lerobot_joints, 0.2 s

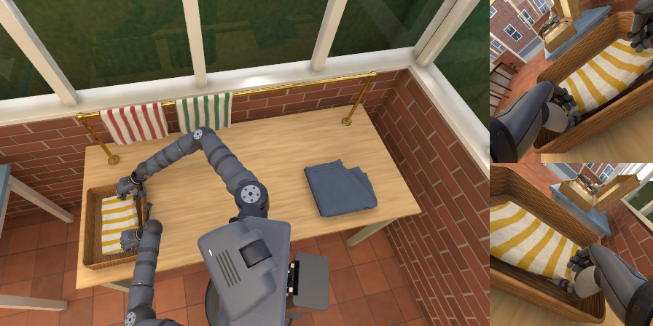R joints 80 51 -113 75 87 -16 10, 647 -305 48, 8 9 -99, 93 35 11, 28, tips 15 25 124, 21 69 125, 4 68 125, -13 67 122, -28 70 109. L joints 62 -7 -93 71 21 -87 104, 556 -120 47, 12 -4 -99, -94 -31 -10, 18, tips 15 -31 125, 21 -65 126, 4 -64 126, -13 -62 121, -28 -65 110. Torso joints 732. Base. Camera 70 118 1273, 5 -49 -87, -99 -15 3
{"right_j1.pos": 80.5, "right_j2.pos": 50.6, "right_j3.pos": -112.9, "right_j4.pos": 75.4, "right_j5.pos": 87.4, "right_j6.pos": -16.0, "right_j7.pos": 9.6, "right_grip.pos": 29, "right_thumb_x.pos": 15.0, "right_thumb_y.pos": 25.3, "right_thumb_z.pos": 124.0, "right_index_x.pos": 20.9, "right_index_y.pos": 68.8, "right_index_z.pos": 125.0, "right_middle_x.pos": 4.0, "right_middle_y.pos": 67.9, "right_middle_z.pos": 125.3, "right_ring_x.pos": -12.6, "right_ring_y.pos": 67.2, "right_ring_z.pos": 121.9, "right_little_x.pos": -28.1, "right_little_y.pos": 70.0, "right_little_z.pos": 109.2, "left_j1.pos": 62.3, "left_j2.pos": -6.8, "left_j3.pos": -92.6, "left_j4.pos": 70.6, "left_j5.pos": 20.5, "left_j6.pos": -86.6, "left_j7.pos": 104.1, "left_grip.pos": 19, "left_thumb_x.pos": 15.0, "left_thumb_y.pos": -30.7, "left_thumb_z.pos": 124.5, "left_index_x.pos": 21.0, "left_index_y.pos": -64.5, "left_index_z.pos": 125.7, "left_middle_x.pos": 4.3, "left_middle_y.pos": -63.7, "left_middle_z.pos": 125.7, "left_ring_x.pos": -12.5, "left_ring_y.pos": -62.3, "left_ring_z.pos": 121.3, "left_little_x.pos": -27.8, "left_little_y.pos": -64.7, "left_little_z.pos": 109.6, "t1.pos": 732.4, "forward.pos": 0.0, "left.pos": 0.0, "turn_left.pos": 0.0}

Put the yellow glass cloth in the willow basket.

{"right_j1.pos": 81.0, "right_j2.pos": 51.7, "right_j3.pos": -113.3, "right_j4.pos": 77.2, "right_j5.pos": 85.4, "right_j6.pos": -16.0, "right_j7.pos": 11.6, "right_grip.pos": 29, "right_thumb_x.pos": 15.0, "right_thumb_y.pos": 25.5, "right_thumb_z.pos": 124.0, "right_index_x.pos": 21.4, "right_index_y.pos": 67.9, "right_index_z.pos": 124.9, "right_middle_x.pos": 4.0, "right_middle_y.pos": 68.6, "right_middle_z.pos": 125.5, "right_ring_x.pos": -12.7, "right_ring_y.pos": 68.3, "right_ring_z.pos": 122.0, "right_little_x.pos": -27.1, "right_little_y.pos": 70.3, "right_little_z.pos": 109.2, "left_j1.pos": 62.5, "left_j2.pos": -6.8, "left_j3.pos": -92.4, "left_j4.pos": 71.5, "left_j5.pos": 20.6, "left_j6.pos": -87.4, "left_j7.pos": 104.2, "left_grip.pos": 18, "left_thumb_x.pos": 15.1, "left_thumb_y.pos": -30.6, "left_thumb_z.pos": 124.2, "left_index_x.pos": 21.4, "left_index_y.pos": -62.7, "left_index_z.pos": 125.1, "left_middle_x.pos": 4.3, "left_middle_y.pos": -62.7, "left_middle_z.pos": 125.7, "left_ring_x.pos": -12.5, "left_ring_y.pos": -63.1, "left_ring_z.pos": 121.5, "left_little_x.pos": -28.6, "left_little_y.pos": -64.5, "left_little_z.pos": 109.6, "t1.pos": 732.4, "forward.pos": 0.0, "left.pos": 0.0, "turn_left.pos": 0.0}
